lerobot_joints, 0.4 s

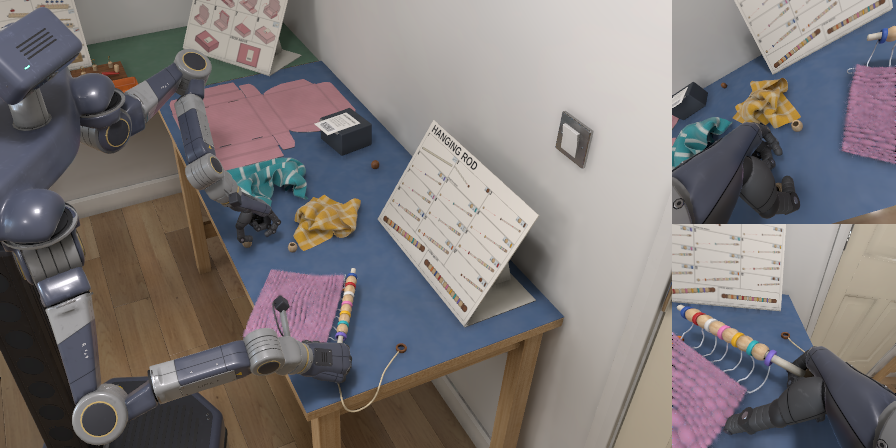R joints 60 41 -76 84 52 -46 22, 577 -186 783, 9 47 -88, 100 -4 8, 36, tips 60 -13 115, 21 42 64, 5 33 87, -9 37 59, -15 24 69. L joints 54 87 -121 124 34 -71 121, 401 189 813, -1 -19 -98, -87 -48 10, 19, tips 17 -23 106, 17 -71 107, 6 -43 74, -10 -40 66, -21 -39 60. Torso joints 523. Base. Camera 570 -1165 1953, 1 78 -63, 100 -4 -2
{"right_j1.pos": 59.7, "right_j2.pos": 40.9, "right_j3.pos": -76.4, "right_j4.pos": 83.8, "right_j5.pos": 52.1, "right_j6.pos": -46.1, "right_j7.pos": 21.9, "right_grip.pos": 37, "right_thumb_x.pos": 59.7, "right_thumb_y.pos": -13.0, "right_thumb_z.pos": 115.2, "right_index_x.pos": 20.7, "right_index_y.pos": 42.4, "right_index_z.pos": 64.0, "right_middle_x.pos": 5.2, "right_middle_y.pos": 33.1, "right_middle_z.pos": 87.0, "right_ring_x.pos": -9.4, "right_ring_y.pos": 37.4, "right_ring_z.pos": 58.9, "right_little_x.pos": -14.7, "right_little_y.pos": 23.9, "right_little_z.pos": 68.9, "left_j1.pos": 54.1, "left_j2.pos": 86.6, "left_j3.pos": -120.8, "left_j4.pos": 124.2, "left_j5.pos": 34.0, "left_j6.pos": -70.6, "left_j7.pos": 120.5, "left_grip.pos": 20, "left_thumb_x.pos": 17.2, "left_thumb_y.pos": -22.8, "left_thumb_z.pos": 106.1, "left_index_x.pos": 16.8, "left_index_y.pos": -70.7, "left_index_z.pos": 107.3, "left_middle_x.pos": 6.0, "left_middle_y.pos": -43.2, "left_middle_z.pos": 74.0, "left_ring_x.pos": -10.0, "left_ring_y.pos": -40.0, "left_ring_z.pos": 66.3, "left_little_x.pos": -21.1, "left_little_y.pos": -38.8, "left_little_z.pos": 59.8, "t1.pos": 522.7, "forward.pos": 0.0, "left.pos": 0.0, "turn_left.pos": 0.0}

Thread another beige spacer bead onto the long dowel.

{"right_j1.pos": 59.7, "right_j2.pos": 40.9, "right_j3.pos": -76.4, "right_j4.pos": 83.8, "right_j5.pos": 52.2, "right_j6.pos": -46.1, "right_j7.pos": 21.8, "right_grip.pos": 37, "right_thumb_x.pos": 59.6, "right_thumb_y.pos": -13.1, "right_thumb_z.pos": 115.9, "right_index_x.pos": 20.6, "right_index_y.pos": 42.5, "right_index_z.pos": 63.5, "right_middle_x.pos": 5.2, "right_middle_y.pos": 33.1, "right_middle_z.pos": 87.7, "right_ring_x.pos": -9.7, "right_ring_y.pos": 40.2, "right_ring_z.pos": 57.2, "right_little_x.pos": -12.5, "right_little_y.pos": 24.2, "right_little_z.pos": 68.0, "left_j1.pos": 48.9, "left_j2.pos": 85.0, "left_j3.pos": -126.5, "left_j4.pos": 128.3, "left_j5.pos": 28.4, "left_j6.pos": -84.9, "left_j7.pos": 125.7, "left_grip.pos": 20, "left_thumb_x.pos": 17.1, "left_thumb_y.pos": -22.9, "left_thumb_z.pos": 106.0, "left_index_x.pos": 16.8, "left_index_y.pos": -70.7, "left_index_z.pos": 107.3, "left_middle_x.pos": 6.0, "left_middle_y.pos": -43.3, "left_middle_z.pos": 73.4, "left_ring_x.pos": -10.1, "left_ring_y.pos": -39.9, "left_ring_z.pos": 65.7, "left_little_x.pos": -21.2, "left_little_y.pos": -39.2, "left_little_z.pos": 59.4, "t1.pos": 523.1, "forward.pos": -0.1, "left.pos": -0.1, "turn_left.pos": 0.0}
